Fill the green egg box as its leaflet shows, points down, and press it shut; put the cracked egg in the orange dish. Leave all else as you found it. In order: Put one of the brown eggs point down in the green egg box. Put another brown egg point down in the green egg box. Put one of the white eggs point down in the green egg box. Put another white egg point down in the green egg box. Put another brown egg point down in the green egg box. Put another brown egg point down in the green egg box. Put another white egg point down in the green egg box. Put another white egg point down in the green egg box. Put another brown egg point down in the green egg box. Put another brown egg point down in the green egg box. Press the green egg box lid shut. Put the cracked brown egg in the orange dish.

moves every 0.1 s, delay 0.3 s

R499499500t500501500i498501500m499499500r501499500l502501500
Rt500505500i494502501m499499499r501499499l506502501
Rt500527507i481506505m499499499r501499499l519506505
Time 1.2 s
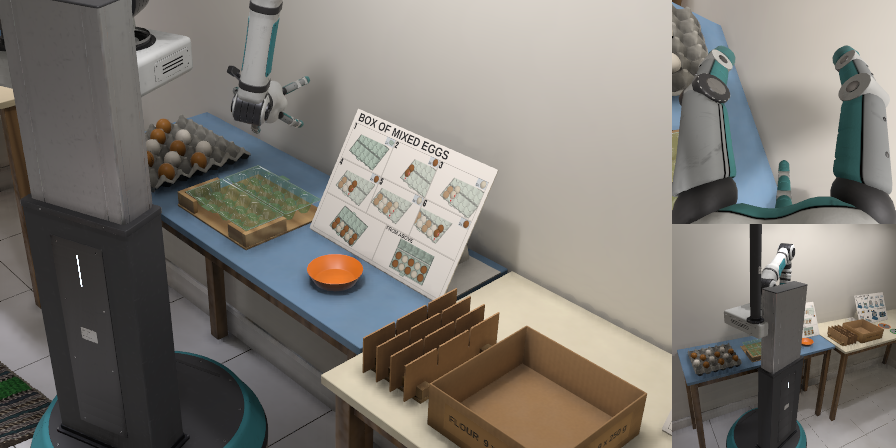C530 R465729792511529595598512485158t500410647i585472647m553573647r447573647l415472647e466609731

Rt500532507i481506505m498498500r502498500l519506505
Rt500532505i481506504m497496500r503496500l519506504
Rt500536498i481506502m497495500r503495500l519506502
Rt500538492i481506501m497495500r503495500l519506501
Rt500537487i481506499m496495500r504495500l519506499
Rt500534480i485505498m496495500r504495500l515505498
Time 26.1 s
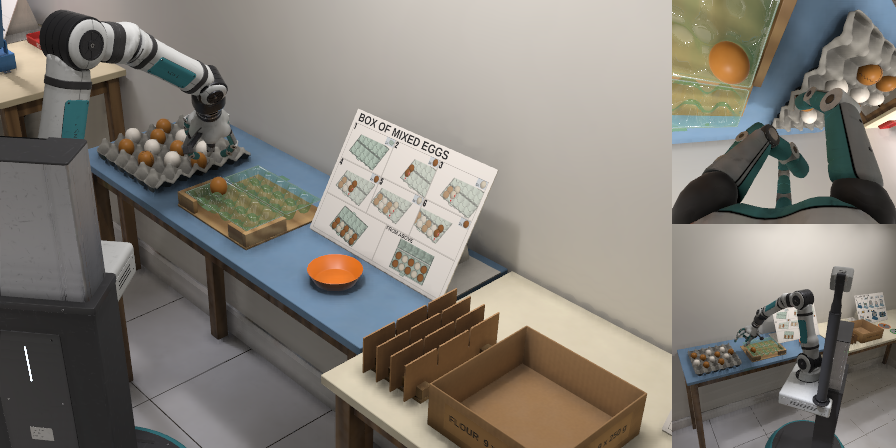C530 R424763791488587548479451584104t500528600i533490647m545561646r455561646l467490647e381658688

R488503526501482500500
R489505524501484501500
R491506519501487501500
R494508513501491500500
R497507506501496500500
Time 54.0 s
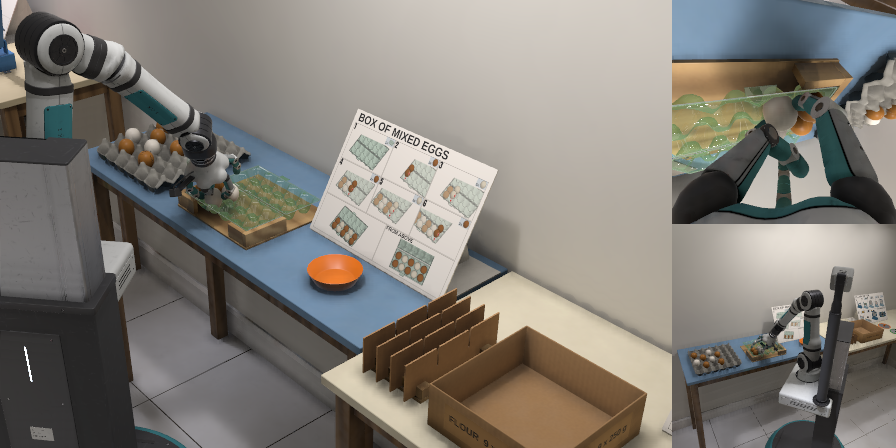C530 R431776759504585552508448585104t500528600i528491651m545561646r455561646l476494651e374655674

Ri505499499l493497500
Ri505498499l496498501
Ri505498499l498500501
Ri505497499l501500501
Ri505497498
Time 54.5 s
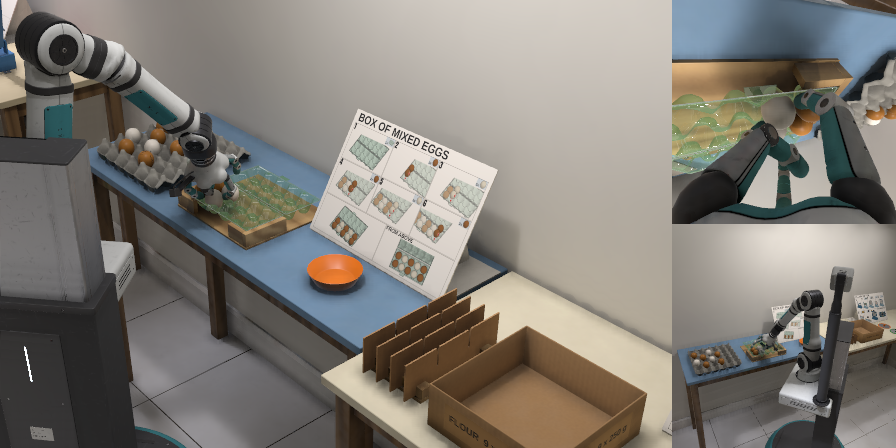C530 R431776759504585552508448585104t500528600i532490650m545561646r455561646l471492650e374655674

hold
Ri502497498
Ri498498498
Ri494500499
Ri493502500
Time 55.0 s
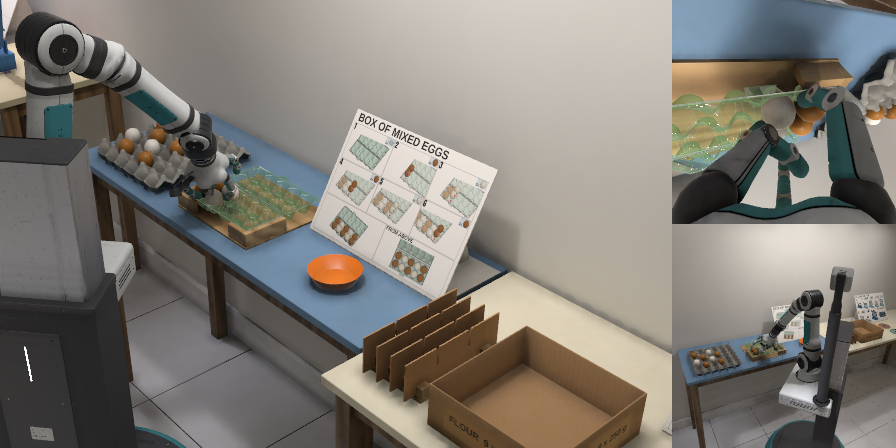C530 R431776759504585552508448585104t500528600i536488647m545561646r455561646l470491651e374655674

Ri497502501l498499499
Ri500502501l495498499
hold
R500500501t500500499l495498499
Rl498499498
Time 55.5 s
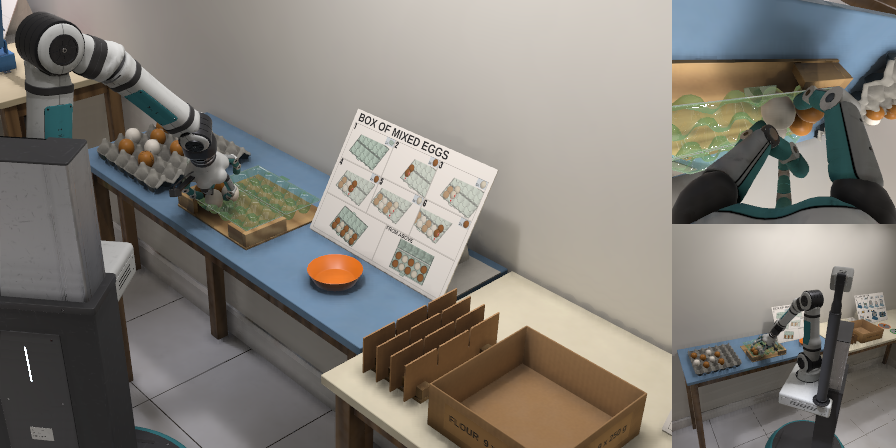C530 R431776759504585552508448585104t500528600i532488646m545561646r455561646l470491651e374655674

hold
Rt500500501l501500498
Rl502500498
R500494499
R500485499
R497476507500502499500
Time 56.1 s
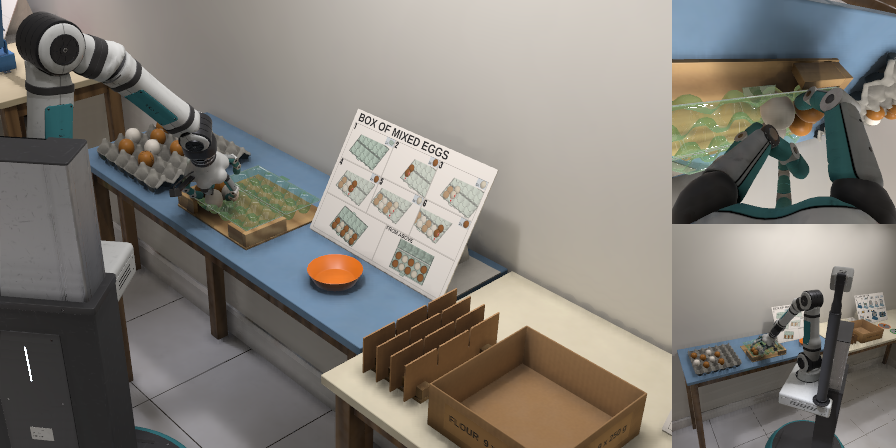C530 R431776760504585552508448585104t500528599i532489646m545561646r455561646l465489648e374655674

R491470519500505499500
R486473531500509500500
R484485537499511500500
R483494540499512501500
R483498539500512501500
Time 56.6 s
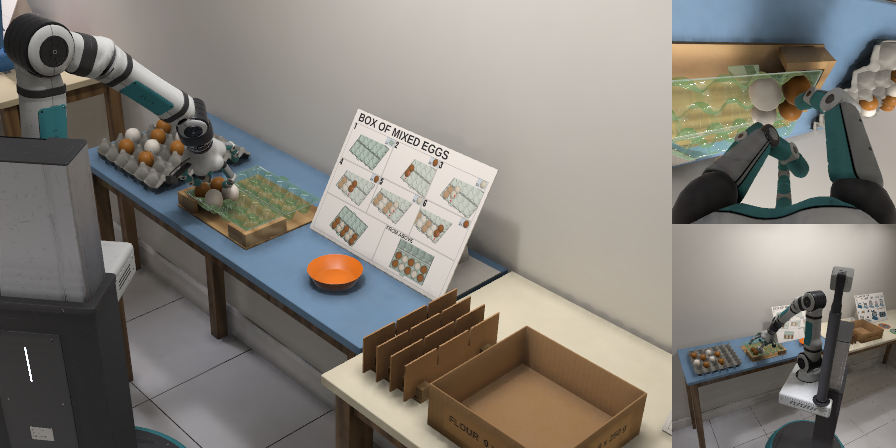C530 R429767763507585552511447584104t500528600i532489646m545561646r455561646l467489646e369654670

R483499537501512500500
R484499536501511500500
R484499537501511500500
R483499538500512501500
R481499541500513501500
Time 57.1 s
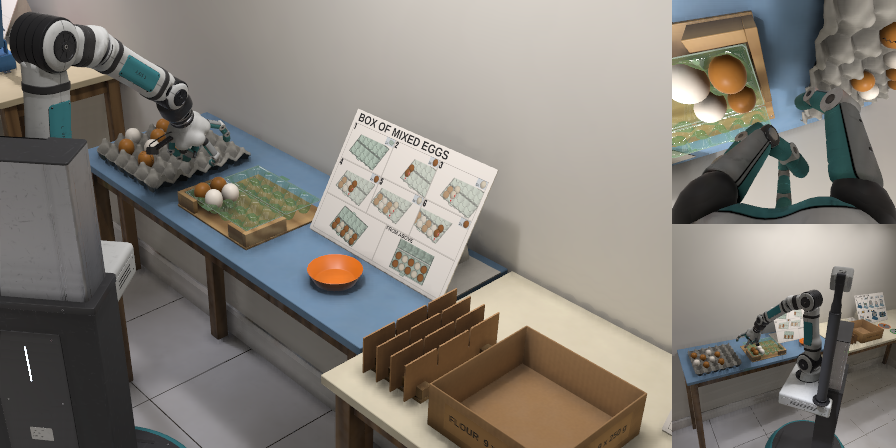C530 R420763784518586548528449581104t500528600i532489646m545561646r455561646l467489646e371655676

R480499545500514500500
R479500548501515500500
R479501549501515500500
R480503546501514500500
R482505541500513501500
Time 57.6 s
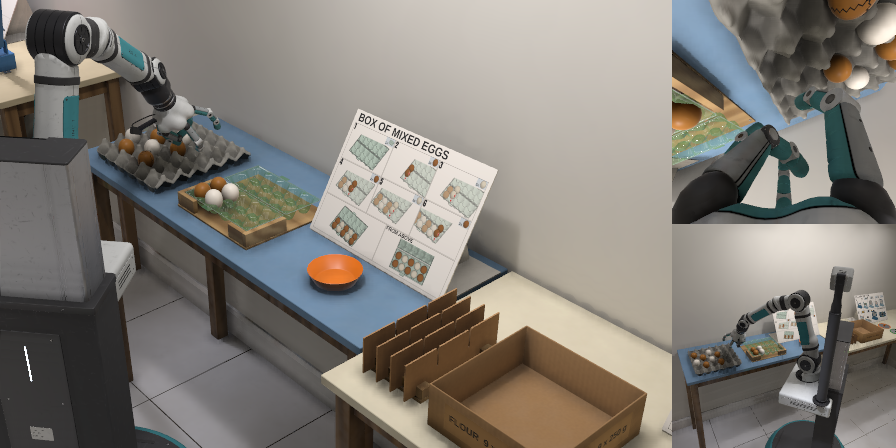C530 R410763805528586543546449573104t500528600i532489646m545561646r455561646l467489646e373658693

R487508529500509501500
R492510517501505500500
R497506506
hold
R501499499
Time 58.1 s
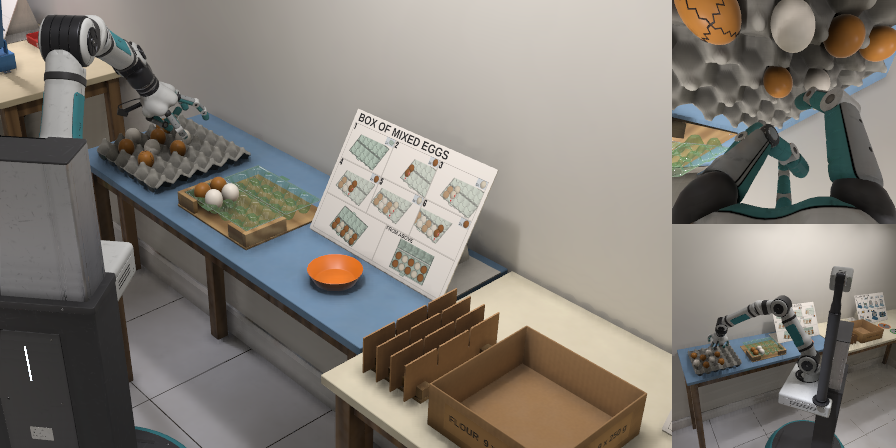C530 R400765827536586535562450560104t500528600i532489646m545561646r455561646l467489646e370668714

hold
hold
hold
hold
R501499498
hold
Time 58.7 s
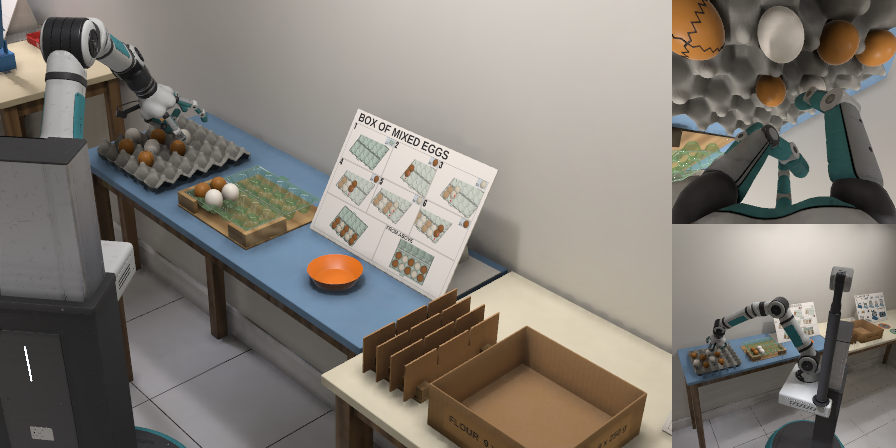C530 R398767830538586535563449558104t500528600i532489646m545561646r455561646l467489646e370669716

hold
hold
R501506499500501500500
R501513500
R501518500
R501519500
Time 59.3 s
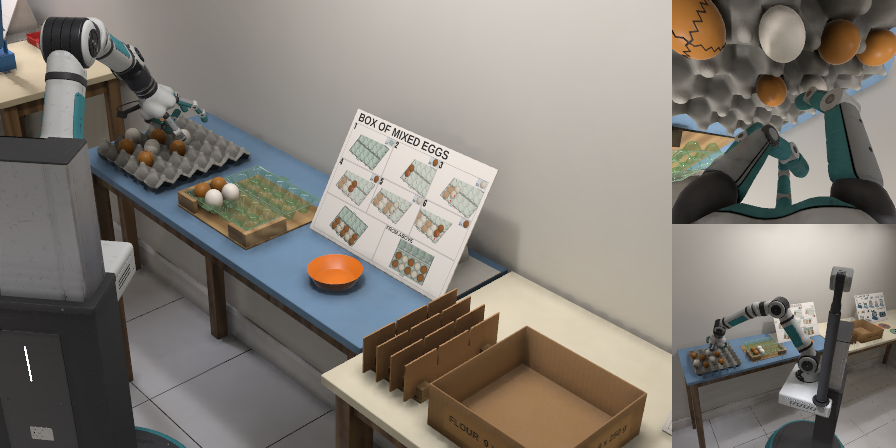C530 R398768830538586535563449558104t500528600i532489646m545561646r455561646l467489646e370669716

R501516499
R501510499
R500504499
hold
hold
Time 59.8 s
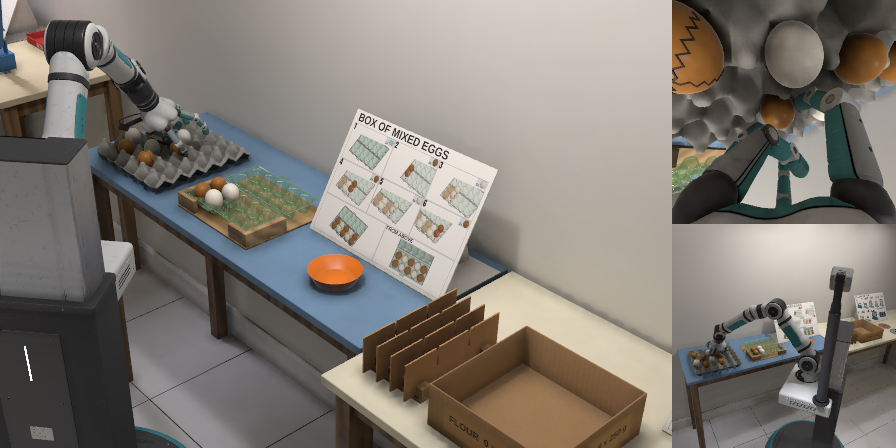C530 R399777830538586534564449558104t500528600i532489646m545561646r455561646l467489646e370672720

hold
Ri495502501l505502501
hold
Rl505502501
Ri495501501l505502501
R501499499i495501500l505502500
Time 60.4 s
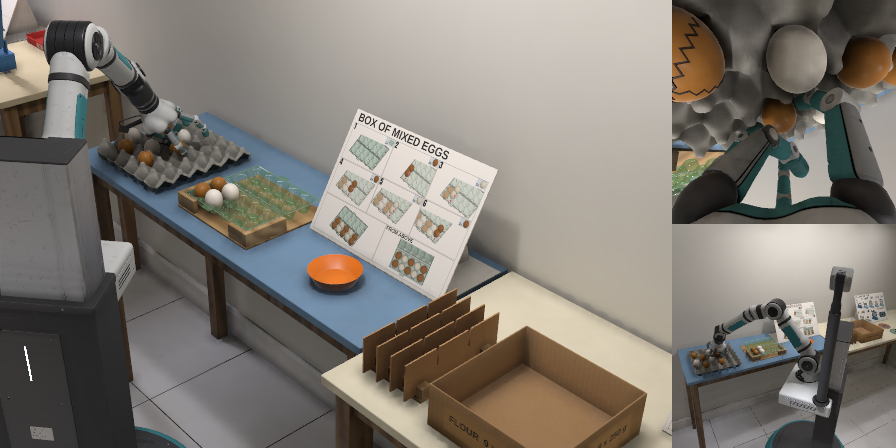C530 R398778830538586534564449558104t500528600i532490647m545561646r455561646l468489646e370672721

Ri495501500l505502500
Ri495501500l505502500
Rl505501500
Ri495501500l505501500
Ri495501500l506500500
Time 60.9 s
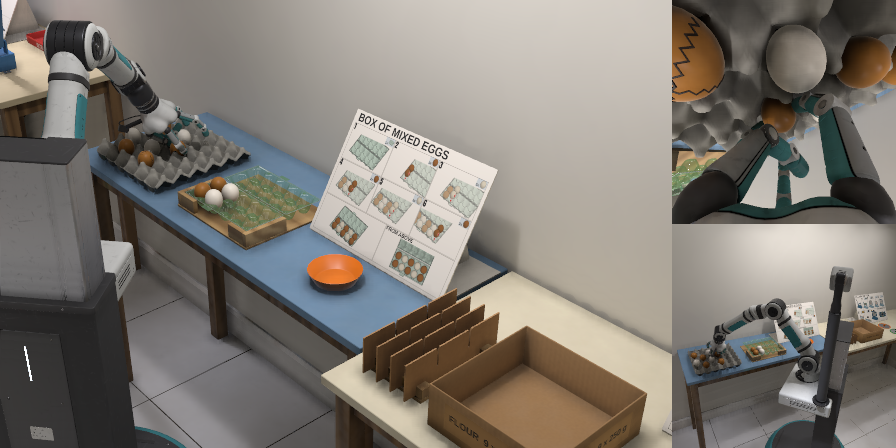C530 R398778830538586534564449558104t500528600i527491648m545561646r455561646l474492648e370672721

Ri494501500
Ri493501499l507500499
R502499499
R502493499
R502485500
R501475500
R500471499
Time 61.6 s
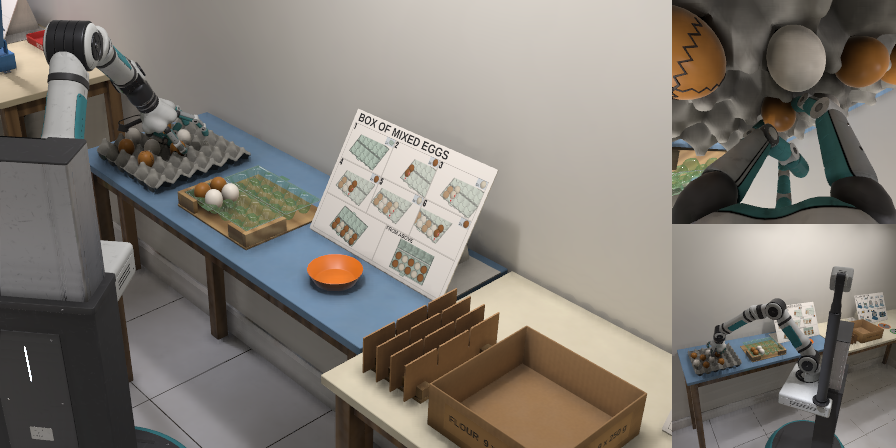C530 R398777830538586534564449558104t500528600i527491651m545561646r455561646l475492651e370672720

R500480498
hold
hold
hold
R503492495500497500500
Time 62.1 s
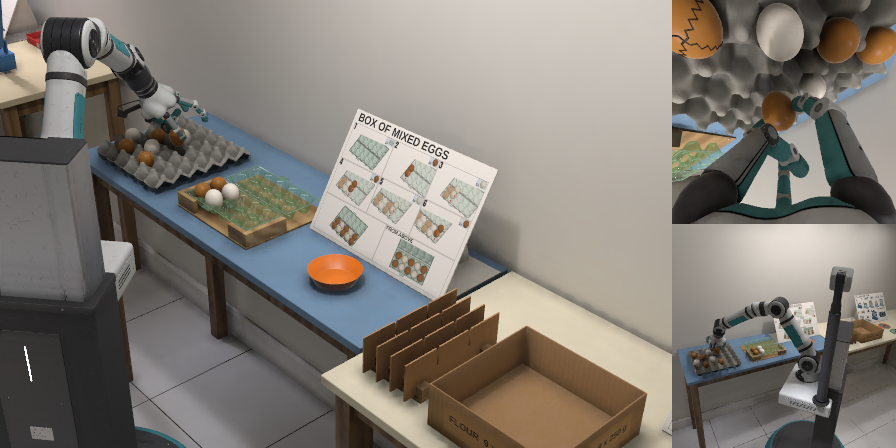C530 R399767830538586534564449558104t500528600i527492651m545561646r455561646l475491651e370669716

R507485489500493500500
R515480477500489501500
R522480467500486501500
R526484460501485500500
R528491456500486500500
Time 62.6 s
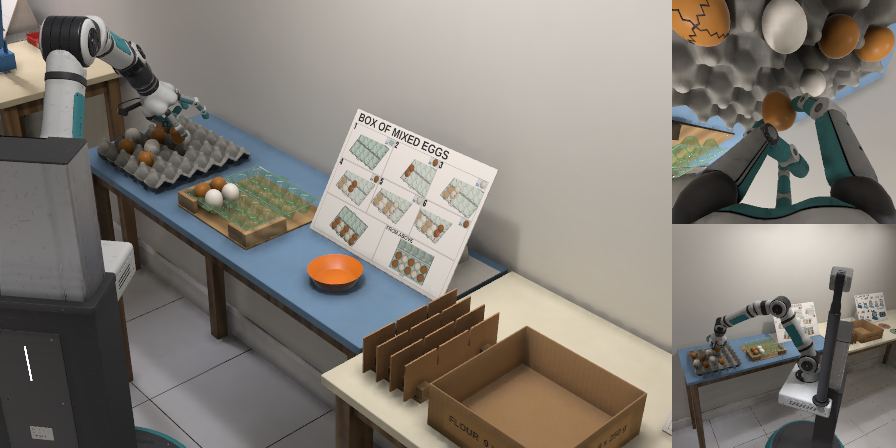C530 R399765829537586535562449560104t500528600i527492651m545561646r455561646l475491651e370667713

R530497455500488500500
R530499455500489500500
R529499455500489500500
R529499454499489500500
R529499454499489500500
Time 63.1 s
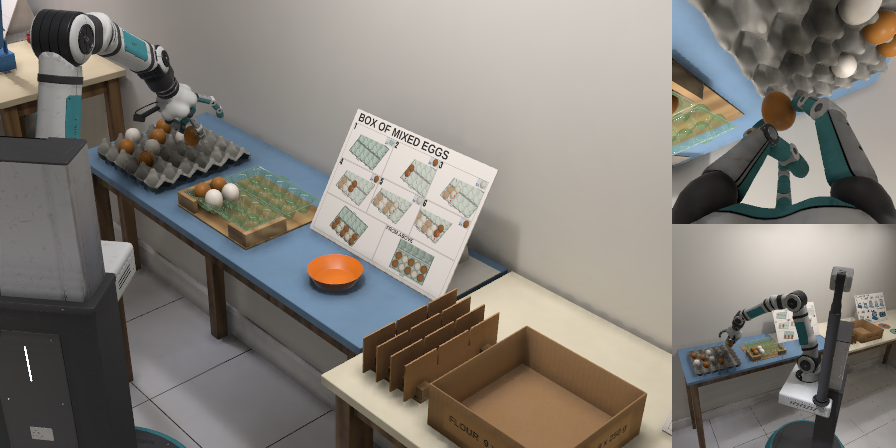C530 R414758808526586545544449574104t500528600i527492651m545561646r455561646l475491651e374658692

R529499455500488500500
R529499455500488500500
R529500455500489499500
R529503456500489499500
R528507457500489500500
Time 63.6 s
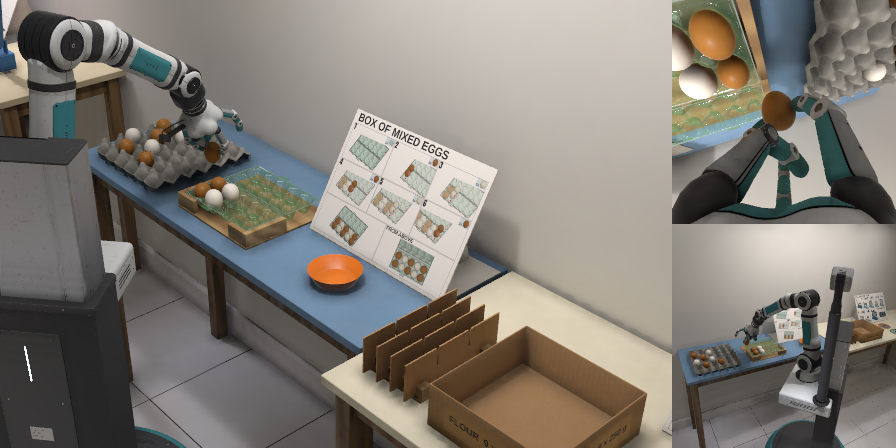C530 R428758787517586548530449581104t500528600i527492651m545561646r455561646l475491651e373655678

R524517464499490500500
R518527472499493499500
R510531484499496499500
R503529494
R500523499500500500500
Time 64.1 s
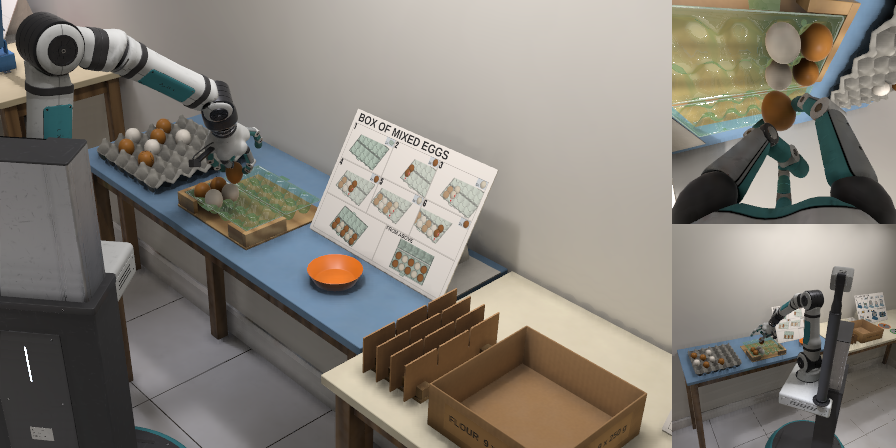C530 R443760764506585552513448584104t500528600i527492651m545561646r455561646l475491651e375655674

R499515499
R500506499
hold
R500500500
hold
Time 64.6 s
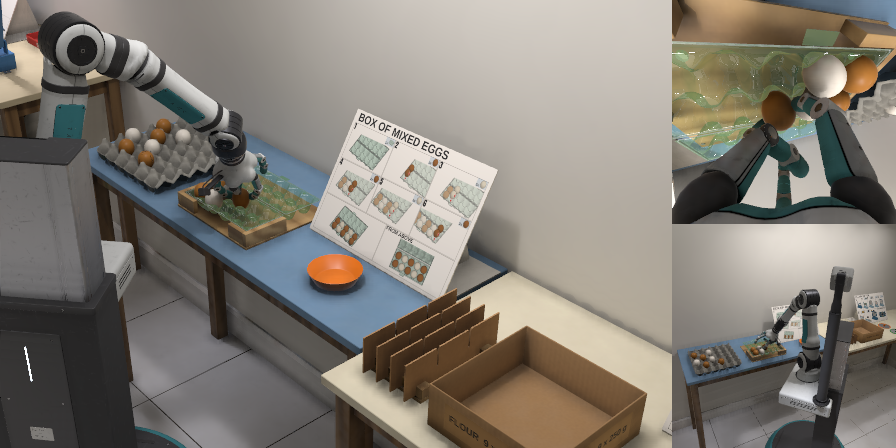C530 R447775758504586552508448585104t500528600i527492651m545561646r455561646l475491651e382656679

hold
Rl506499498
Ri504499500l495498500
Ri505498499
Ri505498499l495498499
Ri503499500l494498500
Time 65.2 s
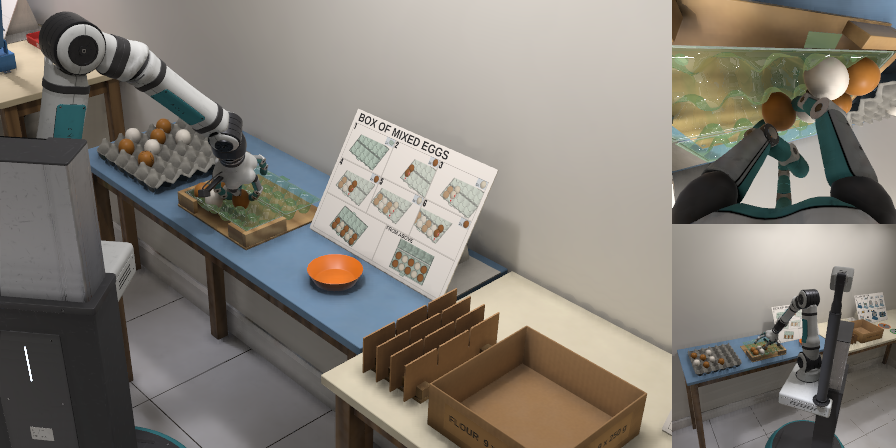C530 R447776758504586552508448585104t500528600i527492651m545561646r455561646l475492651e382656679

Ri501500499l495498499
Ri502499499
Ri504499499l496499499
Ri503499499l498500499
Ri502499498l499500498
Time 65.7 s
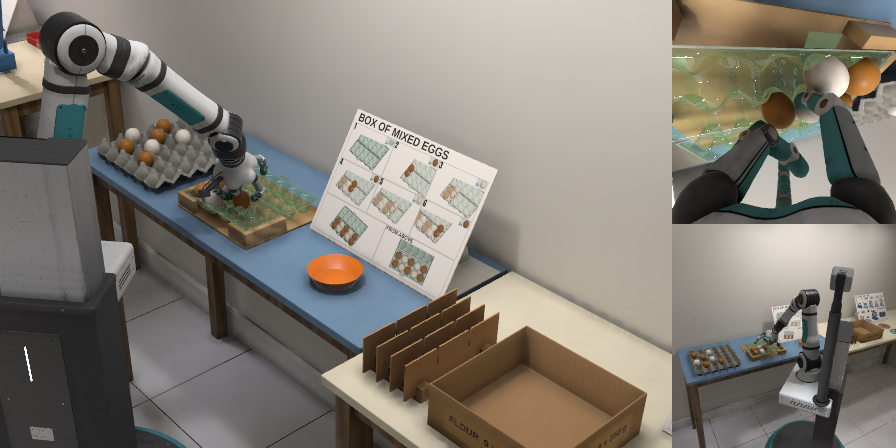C530 R447776758504586552508448585104t500528600i532490651m545561646r455561646l469490650e382656679

Ri500500498
Ri499500498l501500498
hold
hold
hold
hold
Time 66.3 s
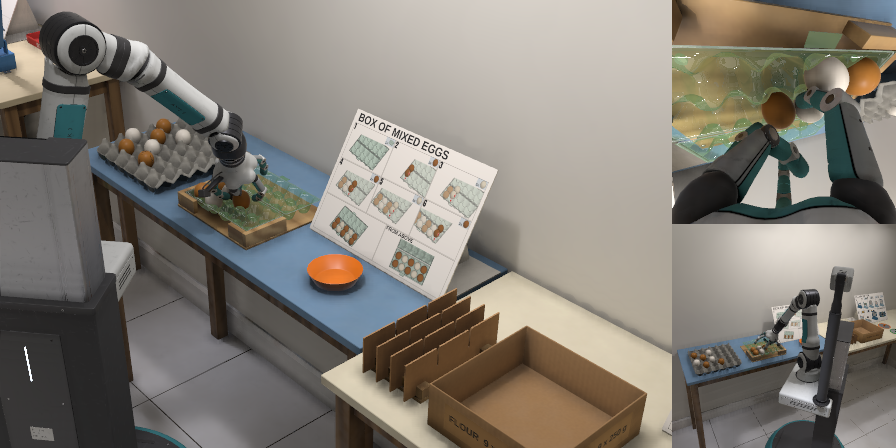C530 R447776758504586552508448585104t500528600i533489647m545561646r455561646l467489647e382656679

R499500500t500500499
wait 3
R500490500t500500501
R498480502i501500500
R489472510500503499500
R478470519500506499500
R468478527500508500500
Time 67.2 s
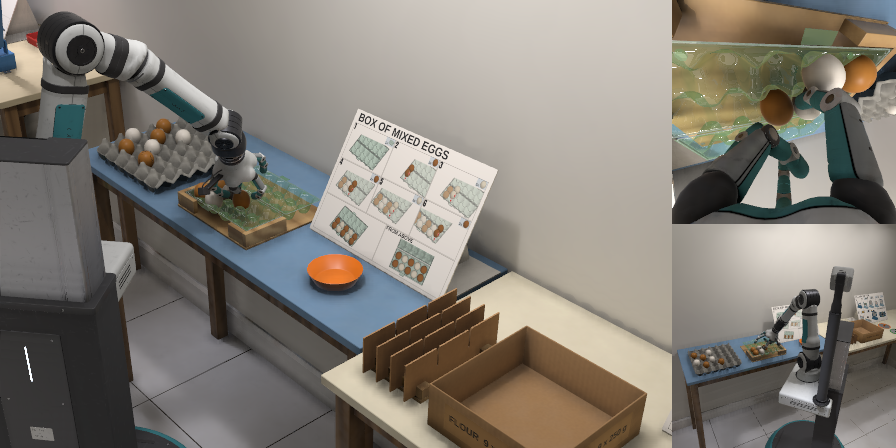C530 R447773758504586552508448585104t500528599i533489647m545561646r455561646l467489647e382656678

R463490533500509500500
R462497535500509500500i499500500
R463499534500509501500
R465499532500510501500t500500499
R466499531501509501500
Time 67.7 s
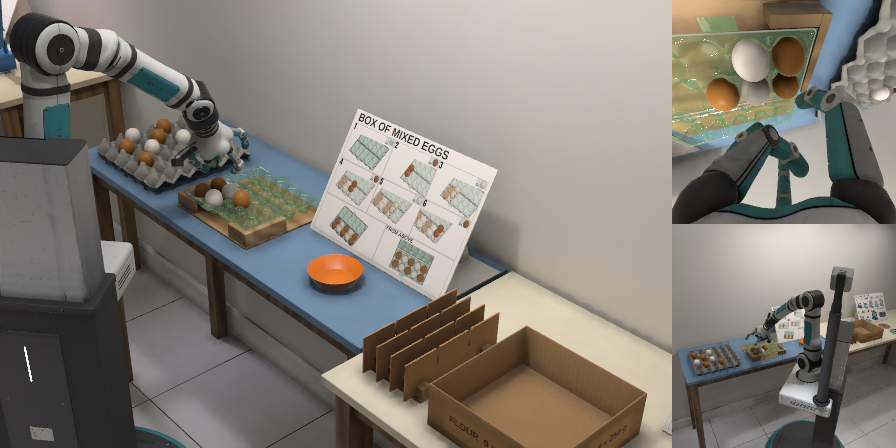C530 R432763771512586550518448584104t500528600i534489647m545561646r455561646l467489647e372655673

R467500530501509500500t500500501
R468500529500509500500t500500501
R467499530500509501500
R465499532500509501500
R462500534501510501500
